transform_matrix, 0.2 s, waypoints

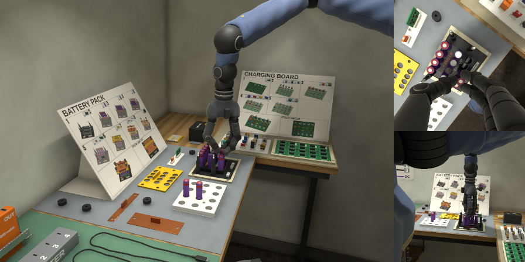R 659 -341 891, 0 0 -100, -88 -48 0, 4, tips 0 -15 176, 15 11 178, -15 12 178. Base. Camera 459 615 1320, 27 -90 -35, -96 -30 1
matrix: 0.484 -0.875 -0.002 0.659 -0.875 -0.484 -0.005 -0.341 0.003 0.004 -1.000 0.891; gripper: 0.004; thumb: 0.000 -0.015 0.176; index: 0.015 0.011 0.178; middle: -0.015 0.012 0.178
base: 0.000 0.000 0.000

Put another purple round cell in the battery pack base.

matrix: 0.483 -0.876 0.000 0.659 -0.876 -0.483 -0.004 -0.342 0.004 0.002 -1.000 0.884; gripper: 0.000; thumb: 0.000 -0.006 0.172; index: 0.015 0.004 0.175; middle: -0.015 0.004 0.175
